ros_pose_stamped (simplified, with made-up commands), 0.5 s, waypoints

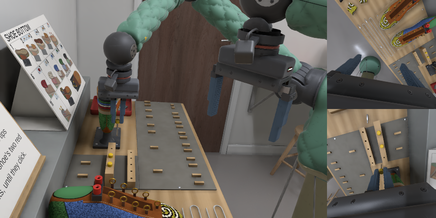R 706 -523 143, 0 0 -100, 76 -66 0, 13. L 770 -115 317, 0 0 -100, 0 -100 0, 110. Camera 1215 81 524, -70 -59 -40, -67 73 10
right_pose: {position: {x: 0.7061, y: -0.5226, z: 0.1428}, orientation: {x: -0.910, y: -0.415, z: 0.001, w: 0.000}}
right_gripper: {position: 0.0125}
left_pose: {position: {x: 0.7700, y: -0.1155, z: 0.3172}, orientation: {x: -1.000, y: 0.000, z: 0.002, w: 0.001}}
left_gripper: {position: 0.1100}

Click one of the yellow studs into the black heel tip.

right_pose: {position: {x: 0.6500, y: -0.5648, z: 0.2329}, orientation: {x: -0.910, y: -0.415, z: 0.002, w: 0.001}}
right_gripper: {position: 0.0000}
left_pose: {position: {x: 0.7691, y: -0.1152, z: 0.3180}, orientation: {x: -1.000, y: 0.000, z: 0.001, w: 0.001}}
